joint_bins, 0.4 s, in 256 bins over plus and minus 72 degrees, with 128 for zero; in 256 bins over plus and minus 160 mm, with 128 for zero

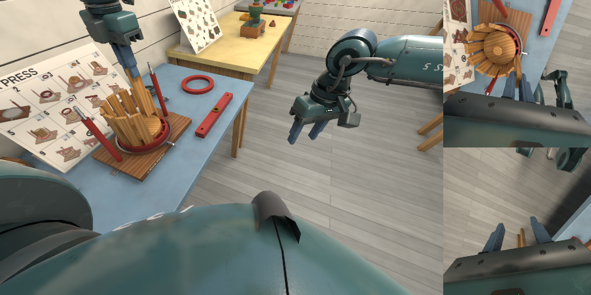R joints 106 34 -104 102 -78 82 -143, 447 -119 899, 0 0 -100, -49 87 0, 54. L joints -28 133 30 94 -53 82 12, 450 346 1020, 0 0 -100, -19 -98 0, 9. Torso joints 297. Base. Head 14 51. Camera 103 19 1220, 61 16 -77, 25 -97 0

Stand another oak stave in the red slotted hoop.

128 128 128 128 128 128 128 126 119 126 123 136 121 113 132 0 128 128 128 128 128 128
